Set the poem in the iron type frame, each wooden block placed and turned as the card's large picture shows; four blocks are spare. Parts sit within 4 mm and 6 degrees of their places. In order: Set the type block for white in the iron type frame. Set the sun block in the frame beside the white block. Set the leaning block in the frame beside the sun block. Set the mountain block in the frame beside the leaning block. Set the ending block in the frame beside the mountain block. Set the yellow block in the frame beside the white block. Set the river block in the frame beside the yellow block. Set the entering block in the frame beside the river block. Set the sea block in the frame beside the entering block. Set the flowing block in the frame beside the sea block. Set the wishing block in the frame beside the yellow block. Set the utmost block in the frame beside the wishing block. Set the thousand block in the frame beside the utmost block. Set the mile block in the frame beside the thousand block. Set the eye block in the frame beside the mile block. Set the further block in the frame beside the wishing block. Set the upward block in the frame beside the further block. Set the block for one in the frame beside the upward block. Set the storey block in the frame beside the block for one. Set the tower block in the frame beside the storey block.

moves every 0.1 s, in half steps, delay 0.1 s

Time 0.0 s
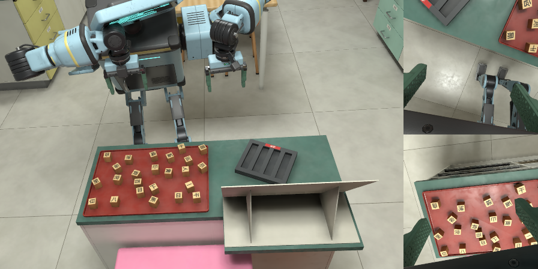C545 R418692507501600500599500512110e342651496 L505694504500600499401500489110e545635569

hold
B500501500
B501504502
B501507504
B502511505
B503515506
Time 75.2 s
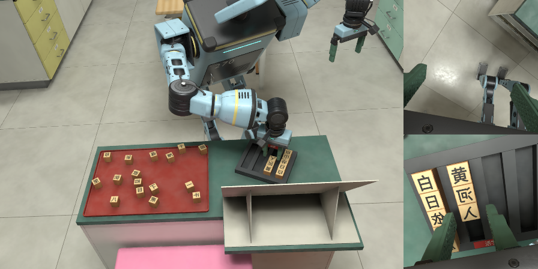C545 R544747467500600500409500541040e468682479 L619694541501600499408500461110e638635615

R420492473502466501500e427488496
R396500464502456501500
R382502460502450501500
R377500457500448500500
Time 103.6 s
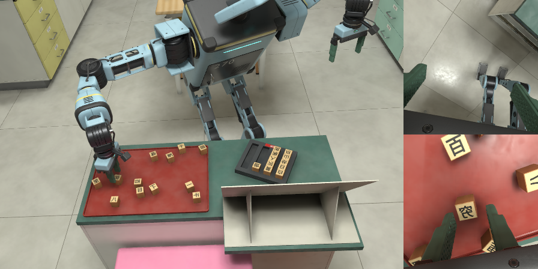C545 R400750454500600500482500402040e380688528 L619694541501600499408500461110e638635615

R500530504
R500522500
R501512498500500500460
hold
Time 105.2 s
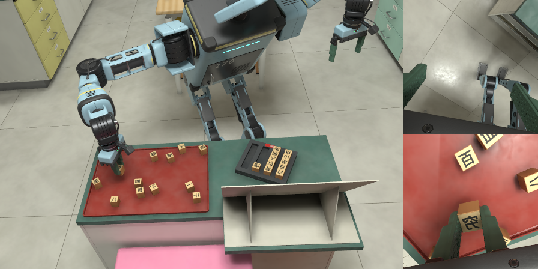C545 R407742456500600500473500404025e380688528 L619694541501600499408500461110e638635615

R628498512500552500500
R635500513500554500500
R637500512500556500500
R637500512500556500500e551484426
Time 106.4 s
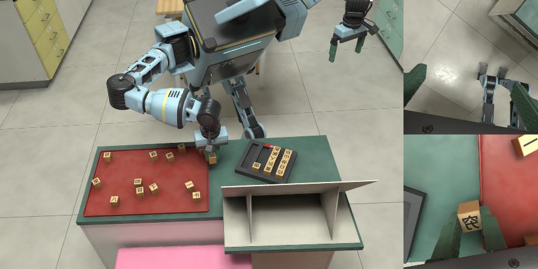C545 R493741463499600500401499490025e420679486 L619694541501600499408500461110e638635615

R633502512498554499500
R620504511498550499500e610492480
R603508509498542499500
R572512506498530499500
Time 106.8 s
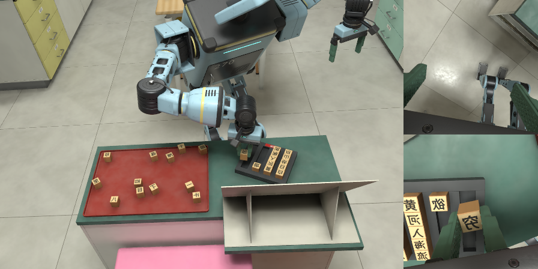C545 R522742466499600500404499529025e446678479 L619694541501600499408500461110e638635615

R542520504501518498500
R519532502501508498500
R504542500
R500530500
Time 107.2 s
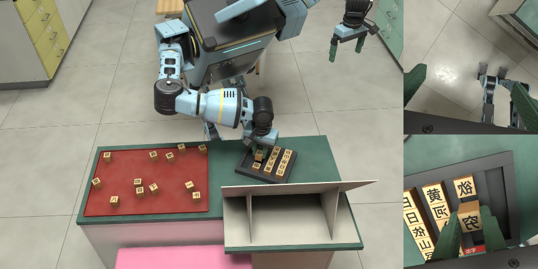C545 R533746467500600501410500543025e457680478 L619694541501600499408500461110e638635615

hold
R500500500
hold
hold
hold
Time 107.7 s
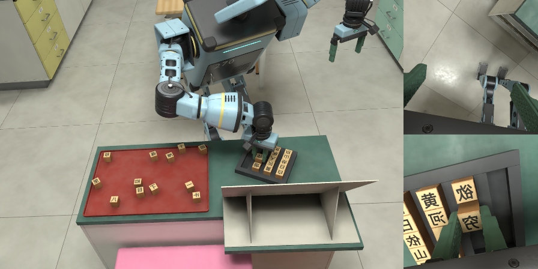C545 R533750467500600500410500543025e457682478 L619694541501600499408500461110e638635615

R499500497
R498504495
R496508494
R498510495
R499512497
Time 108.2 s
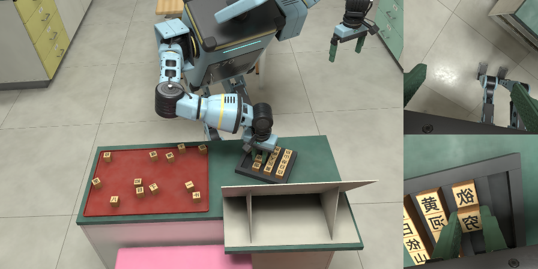C545 R533751466500600500410500543025e457683478 L619694541501600499408500461110e638635615

R500512500
R498512499
R499510497
hold
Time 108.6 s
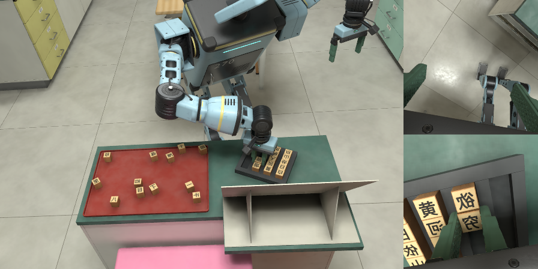C545 R532754466500600500410500543025e457684478 L619694541501600499408500461110e638635615

hold
R500500500500500500510
R500500500500500500508
hold
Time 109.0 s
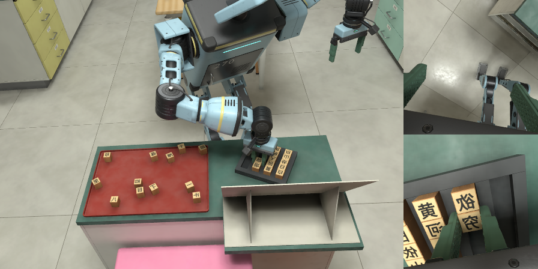C545 R533754466500600501410500543032e457685478 L619694541501600499408500461110e638635615

hold
hold
R500482500
R500458500500500500507
R493452501498498499500
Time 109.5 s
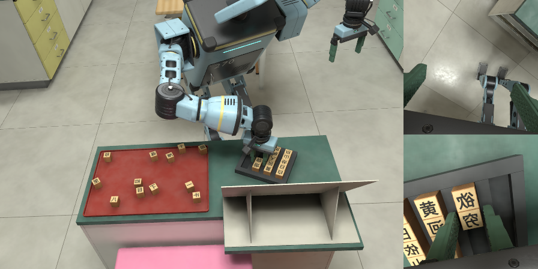C545 R532751466500600501410500543033e457684478 L619694540501600499408500461110e638635615

R480466506500494500500
R456482515500486500500
R430494523500480500500
R408498529500474500500e411490512
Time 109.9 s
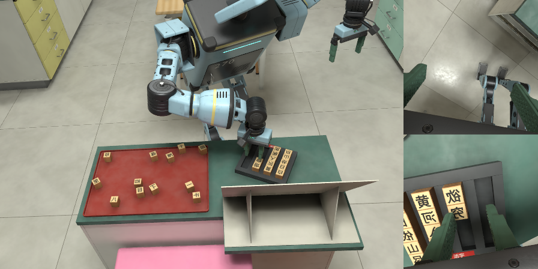C545 R526745468500600500407500537040e451680478 L619694541501600499408500461110e638635615

R394500535502470501500
R389500537502468501500
R387500537502466501500
R386500538502466501500
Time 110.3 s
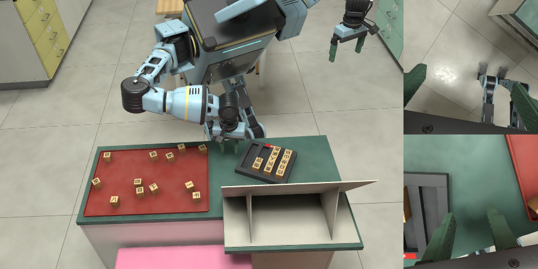C545 R503745475500600500401500515040e429679482 L619694541501600499408500461110e638635615

R386500538500466500500
R386502538500466500500
R386504538502468501500
R397508534502470501500
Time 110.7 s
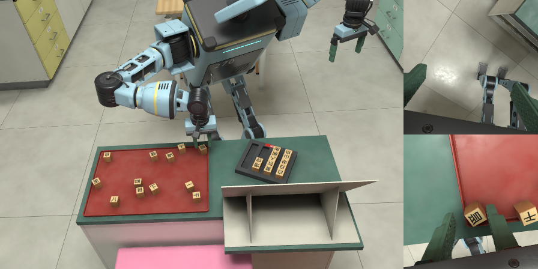C545 R478745483501600499401500489040e405682496 L619694541501600499408500461110e638635615

R410512529502472501500
R433514522502480501500
R456516515500488500500
R479512508499494502500
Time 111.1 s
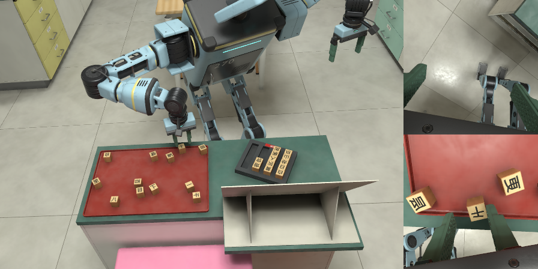C545 R460748489500600500404500472040e388686513 L619694541501600499408500461110e638635615

hold
hold
hold
R501522503501500498500
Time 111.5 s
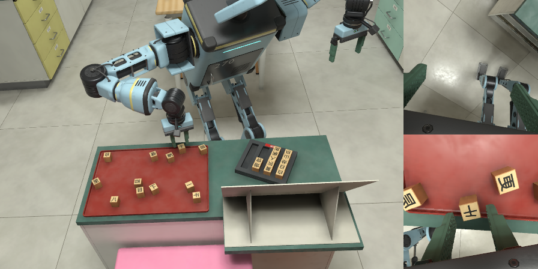C545 R459749490500600500405499470040e386686516 L619694541501600499408500461110e638635615

R502542505
R501538503
R502522501500500500460
hold
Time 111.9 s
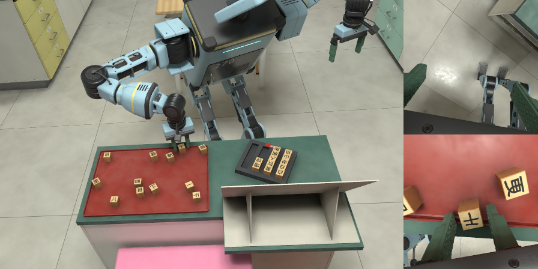C545 R459756490500600500405500470039e387687516 L619694541501600499408500461110e638635615

hold
hold
R498496499
R500480500
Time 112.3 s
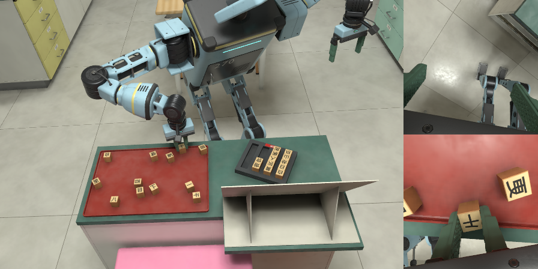C545 R459756490500600500405500470025e387688515 L619694541501600499408500461110e638635615

R500462500
R500452500
R502450501500498500500
R510458498500490500500
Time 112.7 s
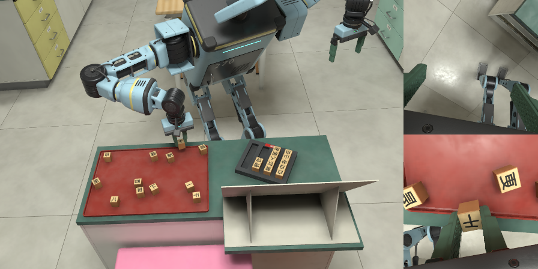C545 R459748490500600500405500470025e386687516 L619694541501600499408500461110e638635615

R520470494500482500500
R541480488500464500500e531482455
R559488485502448501500e549478436
R576496482500434500500e562480427
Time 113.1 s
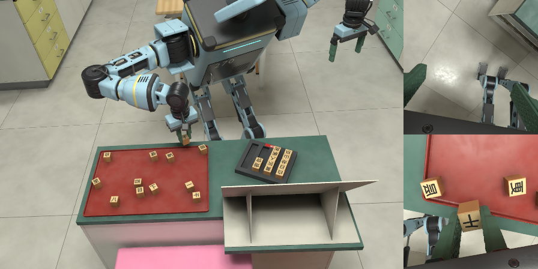C545 R465742489500600500413500451025e389684512 L619694541501600499408500461110e638634615

R585500481500426500500e573482426
R588500480500422500500e580482431
R586500480501422498500e580486440
R589500479501420498500e583490448
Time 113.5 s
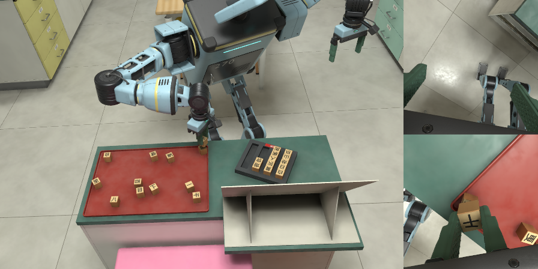C545 R484742485499600500452500412025e405680496 L619694541501600499408500461110e638635615

R589500479499420497500e585492453
R589500479499420497500e589492459
R588500480500422500500
R588500480500422500500
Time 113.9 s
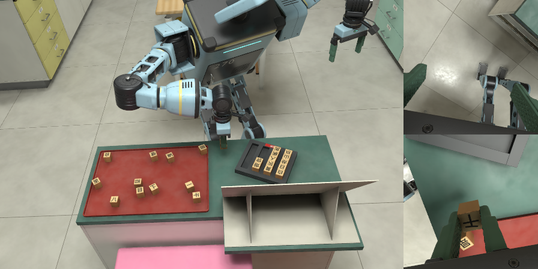C545 R503741480500600500510500401025e424678485 L619694541501600499408500461110e638635615

R588500480501422498500
R588500480501420498500
R586500480499422497500
R577504480498430499500e576498493
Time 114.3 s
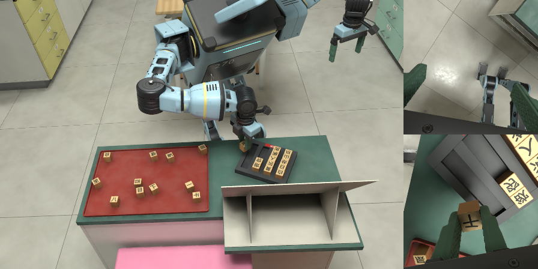C545 R522741476500600501564501423025e443679479 L619694541501600499408500461110e638635615

R567508484500440500500
R549512489500456500500
R527520493498474499500
R511532496499488497500
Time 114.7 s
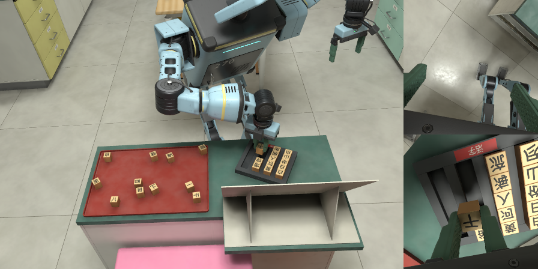C545 R535744473499600500589501454025e458680478 L619694541501600499408500461110e638635615

R502540501
R500528500
R500508500500500500500
hold
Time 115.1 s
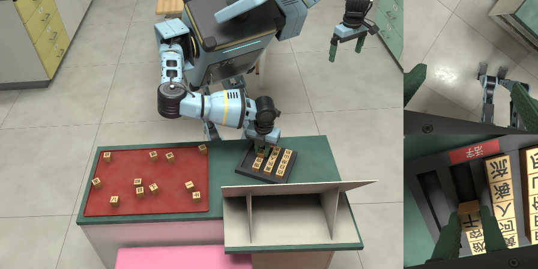C545 R536750473501600500590499456025e459683478 L619694540501600499408500461110e638635615

hold
hold
R499504497
R498508495
R496510494
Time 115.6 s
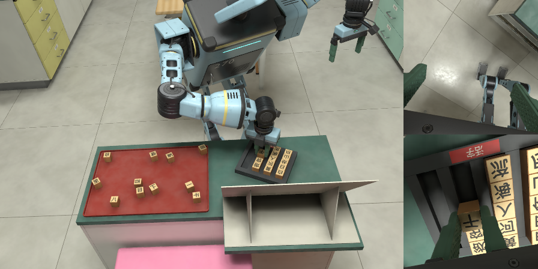C545 R536750473500600500590500457025e459684478 L619694541501600499408500461110e638635615

R497510497
R498510499
R498512499
R499512497
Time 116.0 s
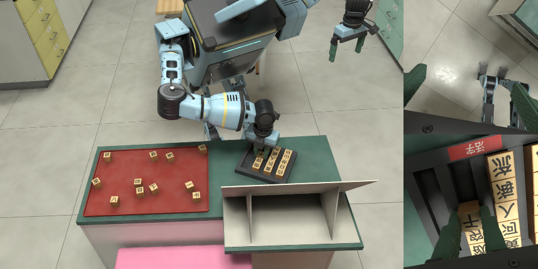C545 R535753472500600500590500456025e459685478 L619694541501600499408500461110e638635615

R499510497
hold
hold
hold
R500502500500500500510
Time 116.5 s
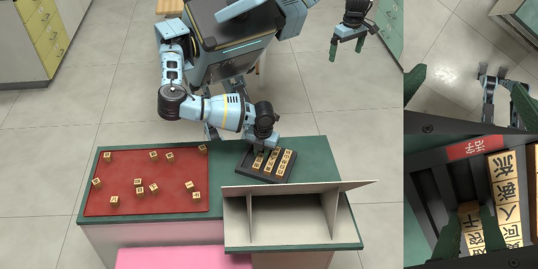C545 R535754472500600500590500457025e459686478 L619694541501600499408500461110e638635615

R500502500500500500508
hold
R500500500
R500490500
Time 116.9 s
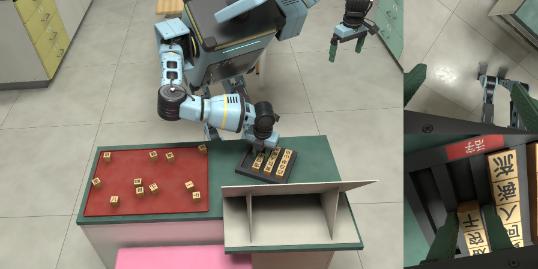C545 R535754472500600500590500457033e459686478 L619694540501600499408500461110e638635615

R500466500
R496452498500502500507
R484458497500506500500
R462474496500514500500
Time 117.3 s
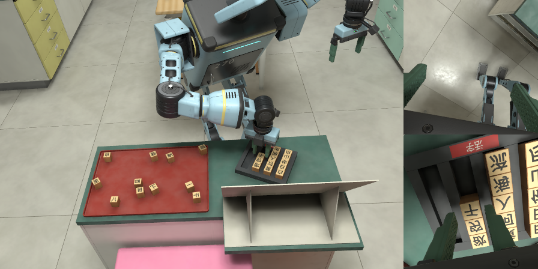C545 R535747472501600500590500456040e458683478 L619694541501600499408500461110e638635615

R432488491500526500500
R405496486500536500500e413490509
R385500483500546500500
R376500483500550500500
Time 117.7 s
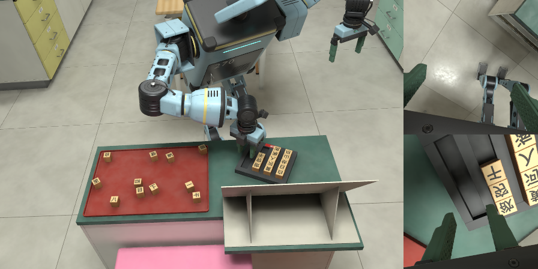C545 R518745469501600500578499437040e444681479 L619694541501600499408500461110e638635615

R370500483500550500500
R370500483502550501500
R371500484501550503500e395502553
R373500484501550503500e403502559
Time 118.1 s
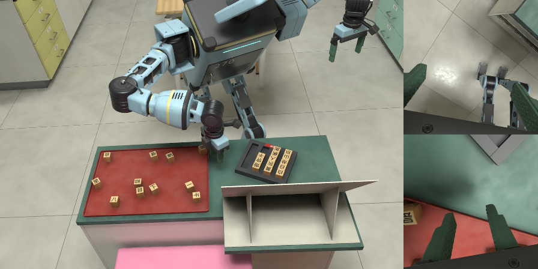C545 R490745465501600500548499413040e419682487 L619694541501600499408500461110e638635615

R372500482500550500500e406506567
R370500481500550500500e415512571
R370500483499552502500e427512570
R371500484501550503500
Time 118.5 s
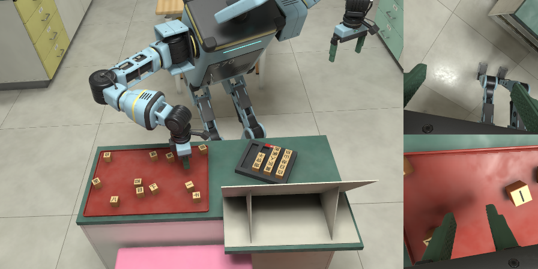C545 R462745461501600500512499401040e398683501 L619694541501600499408500461110e638635615

R374502483502550501500
R374500483500550500500
R370500483499550502500
R372500482499550502500
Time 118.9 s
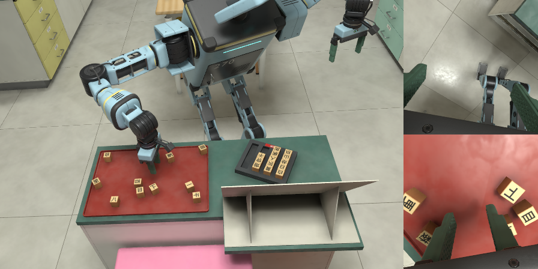C545 R434745457501600500474500403040e386686516 L619694541501600499408500461110e638635615

R374500483499550502500
R372502482499550502500
R370504483501550503500
R376508483502548501500
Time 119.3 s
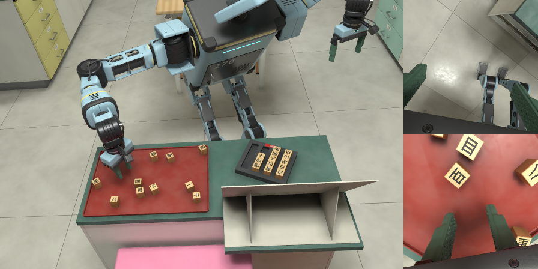C545 R406745453500600500440500420040e381687526 L619694541501600499408500461110e638635615

R390510485500544500500
R411514488499536502500
R441514491499524502500
R468514492499512502500
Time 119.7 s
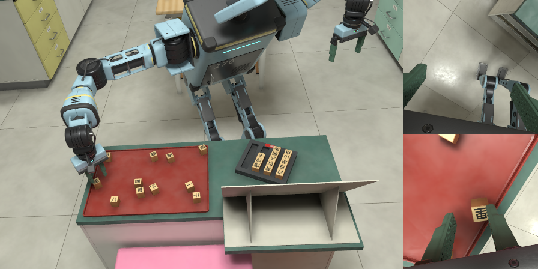C545 R384748451501600500419501442040e380687528 L619694541501600499408500461110e638635615

R486508496
hold
hold
R499512506
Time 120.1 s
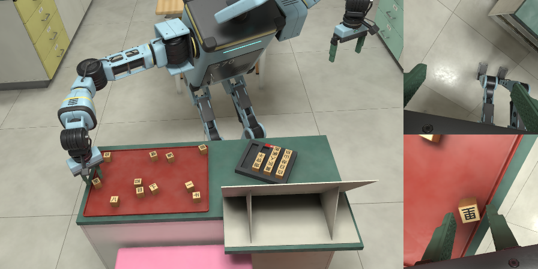C545 R381749450500600500417500444040e380687527 L619694541501600499408500461110e638635615

R499524513500502500500
R500530511
R501528503
R503520499
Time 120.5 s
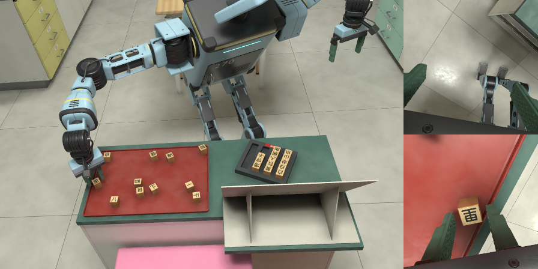C545 R381754452500600500416500445040e380687529 L619694541501600499408500461110e638635615

R500512500500500500460
R500504500
hold
hold
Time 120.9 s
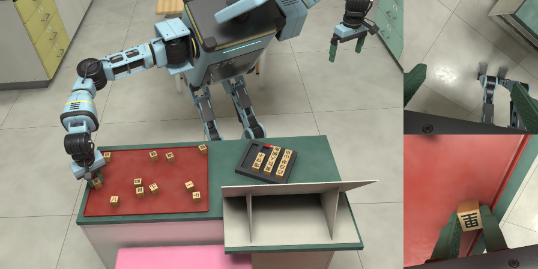C545 R381756452500600500416500445026e380688528 L619694541501600499408500461110e638635615

R500496500
R500480500
R500464500
R502452501
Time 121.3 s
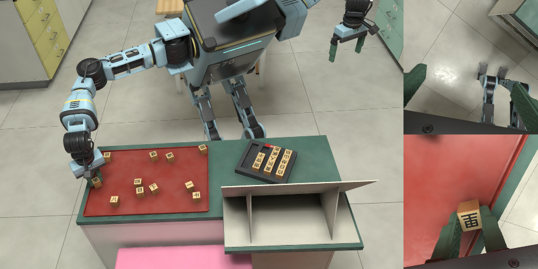C545 R381753452500600500416500445025e380687528 L619694541501600499408500461110e638635615

R504448502500498500500
R513456501500494500500
R531470505500488500500
R561482510500478500500
